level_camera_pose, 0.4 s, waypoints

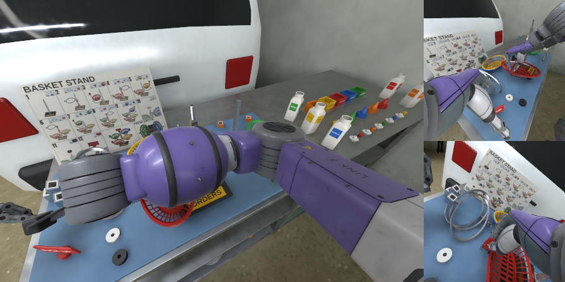R -206 365 203, -3 100 5, -43 -6 90, 0, tips 15 40 124, 24 54 125, 6 54 125, -10 43 56. L -366 324 64, 49 87 -8, -16 0 -99, 96, tips 15 12 123, 21 -106 124, 4 -106 125, -13 -107 122. Base. Head -11 44. Camera 1273, 0 69 72, 100 0 0
R449591301497600505457494590000t500500500i500500500m500500500r500500500 L408581266549587492484500401096t500500500i500500500m500500500r500500500 B500500500 E500500

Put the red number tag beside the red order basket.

R449594301497600505457494590001t502520492i498490496m499491496 L409581266549587492484500401096
